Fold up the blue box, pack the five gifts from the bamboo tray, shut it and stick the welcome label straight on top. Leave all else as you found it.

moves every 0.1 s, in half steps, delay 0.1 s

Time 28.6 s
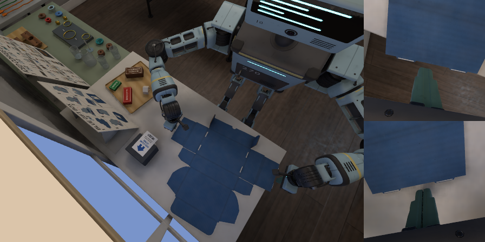C566 R486726338500600500452500412000e467661413 L616728269499600500549500587000e689662294

R502514499e501498497 L498514501
R504516500 L495510503
R512518493 L486506507
R522518491 L479504511
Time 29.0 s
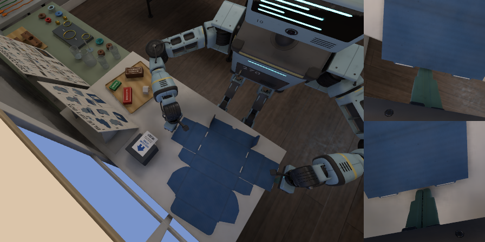C566 R486726338499600500451499413000e467660412 L615729271499600500549501587000e688663294

R524518490 L485502506
L488500504501502502500
hold
L488500504
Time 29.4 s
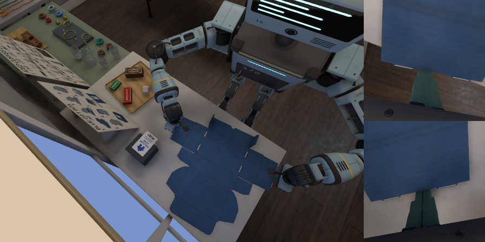C566 R486726338497600501450499413000e467660411 L614730271501600499549500587000e687663294

R523516488 L488500504
R519508490496498488500 L485496506505502509500
R518500491491498482500 L481492508507502514500
R518494491486498473500 L484492508515502524500
R519490492482498466500 L484488508519502533500
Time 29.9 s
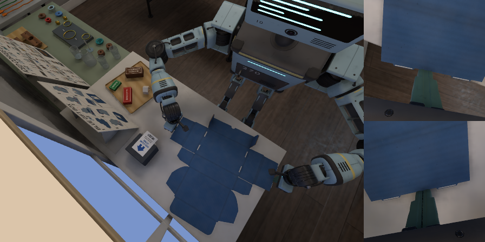C566 R486726338503600498451500413000e467661415 L614729271496600502549500587000e690664295

R519486492480498463500 L484486508519502535500
R518486491480498466500 L484484508517502532500
R518486491483498473500 L485484510514502527500
R518484491489500479500 L484486508511500521500
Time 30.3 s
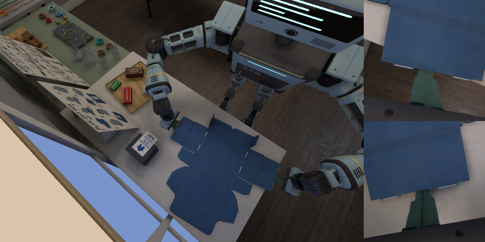C566 R487724338526596486451500413000e466662423 L613726271474596515549500587000e696664298

R519484490493500488500 L482486509507500514500
R521484489 L481484512503502505500
R523484488500498500500 L481484512500502500500
R522484486502500504500 L481486510498500496500
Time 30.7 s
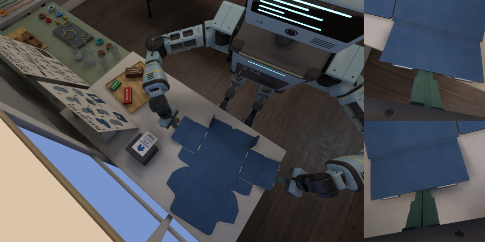C566 R490720336531594483452500413000e465661423 L610722273468593518549500587000e696663298

R529482482502500504500 L481480510497500495500
R539480480502498504500e502488470 L478474514497502495500
R537474480504498507500 L476470515496502493500e479484486
R530468484505500509500 L476468515495500491500
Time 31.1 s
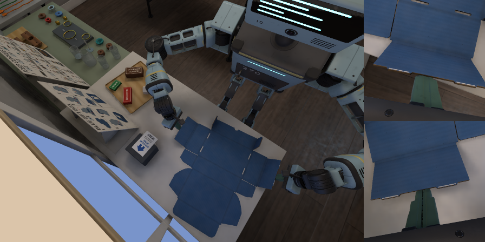C566 R495716333527595485452500412000e466659417 L607717275472595516550500587000e693661296

R525458487504500507500 L478458514496500493500
R523448488502500504500 L478448514497500495500
R526446484501500502500 L474446516
R529454482 L473454517
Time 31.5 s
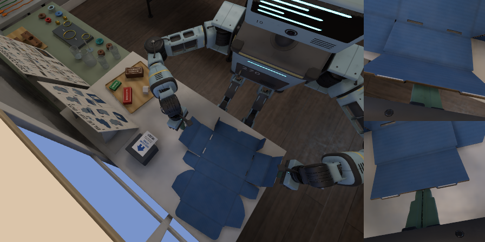C566 R500706331523597487451500413000e467655412 L602708277477596513549501587000e688658293

R519474488 L481472512
R507492496
hold
hold
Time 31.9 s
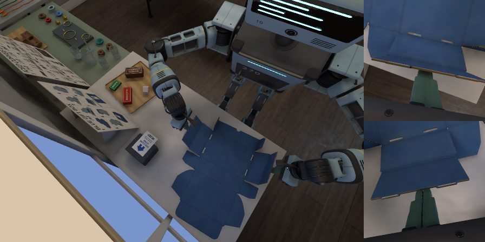C566 R503701329523597488452500413000e467654409 L599703279477596513549500587000e686657292

R477488512503500505500 L524488485497500495500
R452476525506500511500 L547476473494500489500
R444474532507500512500 L554474469493500488500
R447484523507500514500 L547486469493500486500
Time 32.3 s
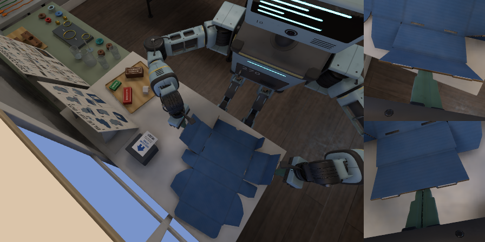C566 R497698332518598490452500413000e466651413 L606699276482598510550500587000e689654293

R455498479508500516500e507484469 L505498450492500484500e470484486
R464512431509500513500e521488424 L460512433493500486500
R469520406509500513500 L438518424493500486500
R474524408507500514500 L436522430493500486500
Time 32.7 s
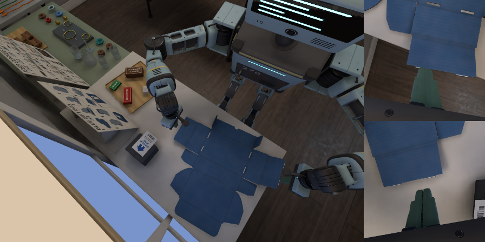C566 R487698325507600496451500413000e470649400 L604700264492600505550500587000e677653289

R491538423504500512500 L438538451493500490500
R510560438502500508500 L440558475495500494500
R529576460 L450576504
R538578482 L462578522497500499500
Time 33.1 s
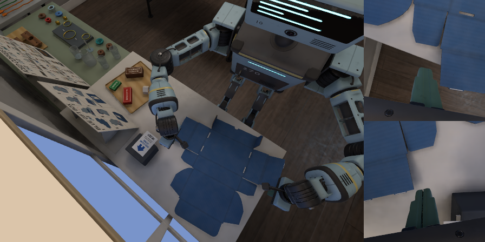C566 R487708309501600500451500413000e478654385 L591710255500600501550499587000e661657287

R527550495 L481550519
R511516499 L494516510
hold
L500500500
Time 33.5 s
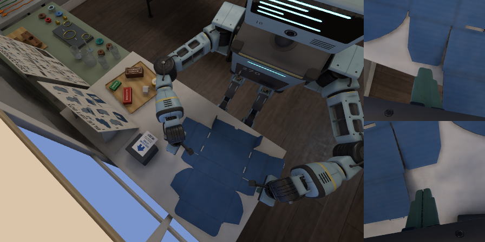C566 R492717308500600500451500413000e479658384 L587718258500600500550500587000e659661287

R500492500
R500454500e497470499
R500414504
R498414530500498500500
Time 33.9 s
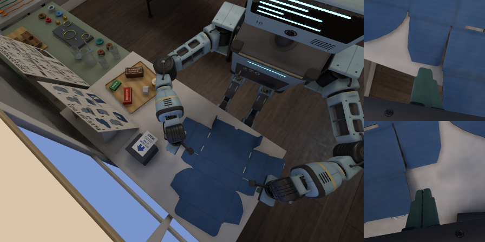C566 R491707308500600499451499413000e478652385 L587718258499600500550500587000e659660287

R495440564
R492470588
R490494602502498499500
R493522599e465506588
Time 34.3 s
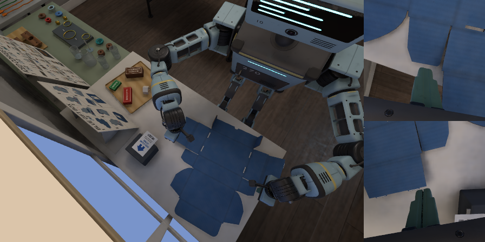C566 R490699323500600499452499412000e470649401 L587718258499600500550500587000e659660287

R495544582e476512574
R498576548e488526542
R499592516
R501562502
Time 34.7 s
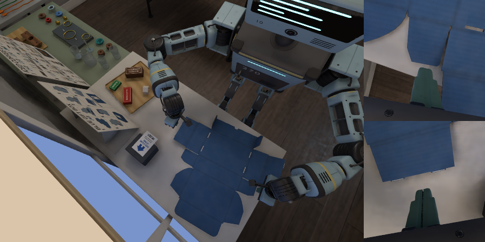C566 R489711337500600500453500412000e467654411 L587718258499600500550500587000e659661287

R500520500
hold
R500500500
R500504500
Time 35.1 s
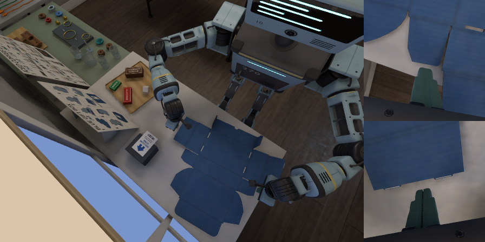C566 R489716337500600500453500412000e467656411 L587718258499600500550500587000e659660287

R501524497
R501542497
R504542498
R507528496
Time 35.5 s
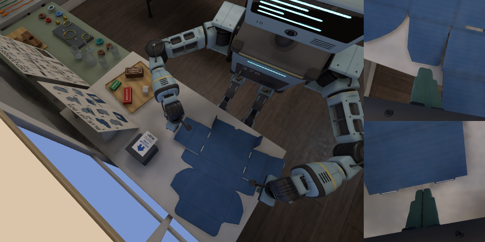C566 R489722336500600500453500412000e467659410 L587718258499600500550500587000e659660287

R514508493497500495500
R521488489494500489500
R523472488492500484500
R523464488491500482500
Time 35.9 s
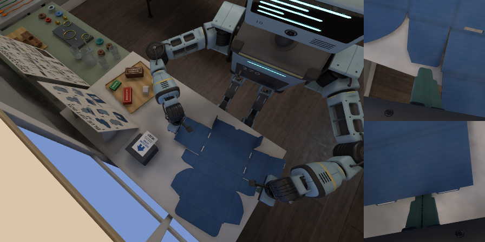C566 R494722334508600497453501412000e467659410 L587718258499600500550500587000e659660287

R519458490489500483500
R516458492491500482500
R511460492492500484500
R511460492493500488500e497484506
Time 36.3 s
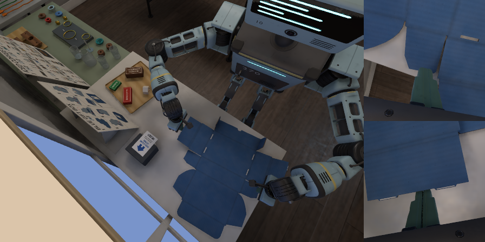C566 R497714332519598490453500412000e466658413 L587718258499600500550500587000e659660287

R514464493
R518468491499500498500
R523470488
R526470484
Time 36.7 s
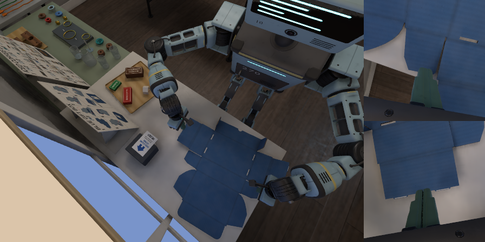C566 R500706330523597488453500412000e467655411 L587718258499600500550500587000e659660287

R529474482
R528480485
R518488491
hold
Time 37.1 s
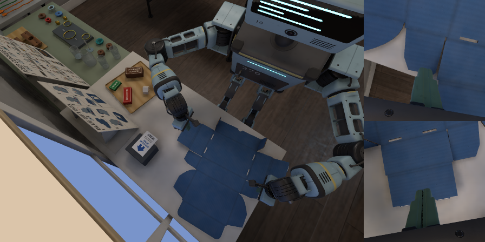C566 R506701327523597488453500412000e468654407 L587718258499600500550500587000e659660287

hold
hold
hold
R484512461506500511500 L536502490
R469522424512502523500 L568502482e558492503
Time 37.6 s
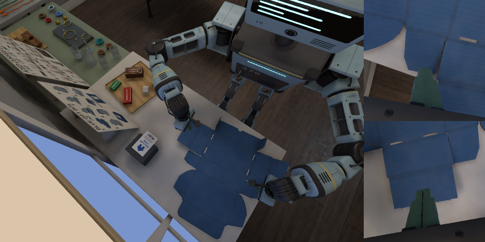C566 R505701324520597489453500412000e469654403 L590718258500600500550500587000e662660287

R469526410516502530500 L553502485
R471530416516500530500e560488394 L518500495
R485554442510500519500e549506425
R502570470503500510500e530524462
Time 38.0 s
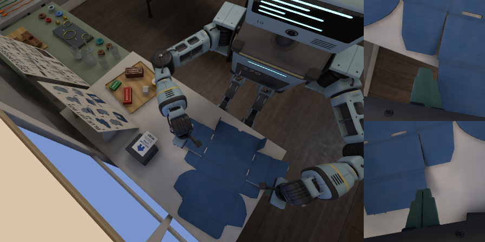C566 R500710307502600500452501412000e480653382 L597719256499600500550500587000e667659288

R505552488
hold
hold
hold
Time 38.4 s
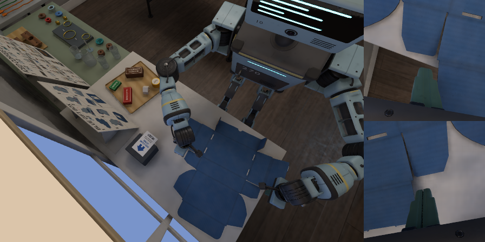C566 R501716306500600500452500412000e482656381 L597718256499600500550500587000e667659288

R500534496 L494532497
R502562490 L489558492
R501556493 L492552493
R500526496 L496526497
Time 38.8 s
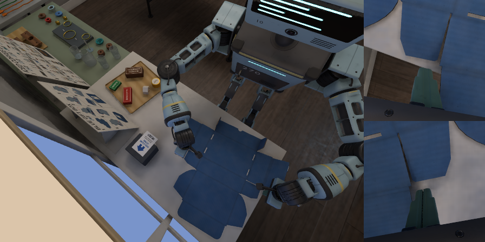C566 R501725304500600500452500412000e484661379 L595726255500600501550500587000e665663288

R502514499 L497516504
R506514499 L496514502
R517516493 L488510507
R527516488 L477510512
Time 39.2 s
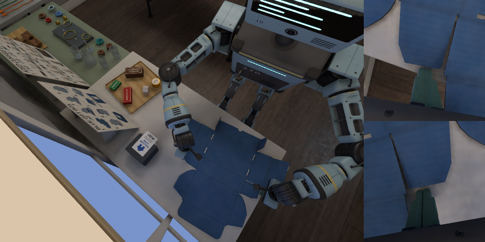C566 R501726304499600499452499412000e484661379 L595729255500600500550500587000e664664288

R529516487 L477510512
hold
hold
R519508490496496488500 L481502508505500509500
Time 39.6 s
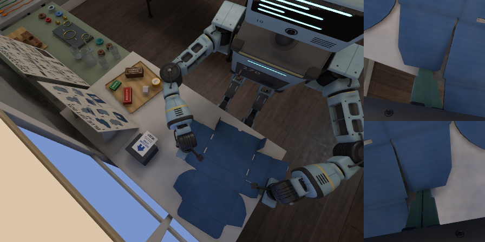C566 R502726303498600501451499413000e485661378 L594729256501600499549500587000e662664288

R518498491492496481500 L481496508508502516500
R518494491486498473500 L482492509514502527500
R519488492481500467500 L484488508518502534500
R520484494480498466500e476510535 L485484510519502535500
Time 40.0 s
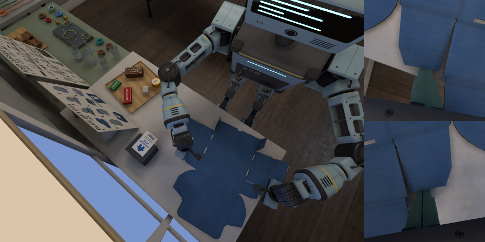C566 R502726303510599495452500412000e481663383 L593728256490599506549500587000e668666289

R517484493482498466500 L485484510517502532500
R519484492485498472500 L484484508514502527500
R518482491489498479500 L484484508511502521500e513500502
R519482490493498488500 L485482510507502512500
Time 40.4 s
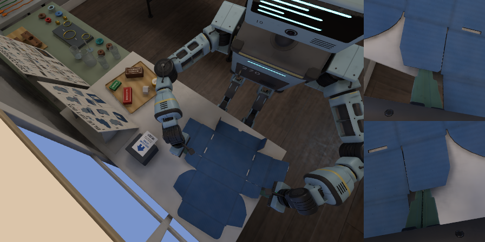C566 R503722303531594483452500412000e478665389 L592724257469593517549500587000e673667290

R520482492 L485482510
R519482492501500502500 L485484510499500498500
R516484492503500505500 L484486508497500495500
R511490494 L491490505
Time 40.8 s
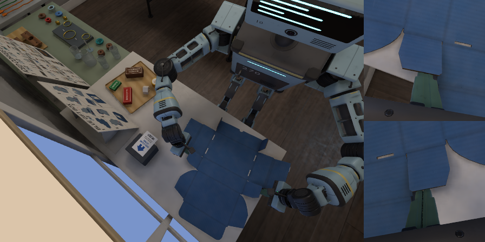C566 R506718301531594483452500412000e479664387 L589721258469593517549500587000e671666290

hold
hold
R525492482501500502500 L491494505499500498500
R549486468502500504500 L481488510498500496500
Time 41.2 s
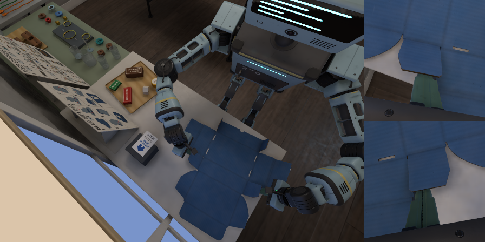C566 R507718300530594484452500412000e480663385 L588720259470594517549500587000e671665289

R553482468503500505500 L472484515497502495500
R543484475504500507500 L466486520496500493500
R542490476505500509500e530482462 L457492525495500491500
R546502476504500507500e533486460 L453500527496500493500
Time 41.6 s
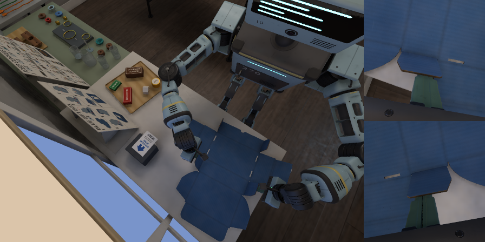C566 R519714293525596487452500412000e487660376 L580716263475596514550500587000e664664288

R546516476502500504500 L455514526498500496500
R540526477 L459526521499500498500
R532534483 L468534517
R523536488 L479538511
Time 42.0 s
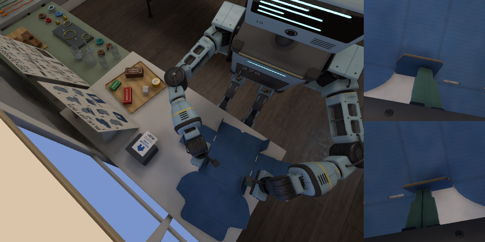C566 R527718289523597488452500412000e493662370 L572720268477597513550500587000e656666288

R511538494 L489538506
R504536498 L496536502e495510503
R500522500 L500522500
hold
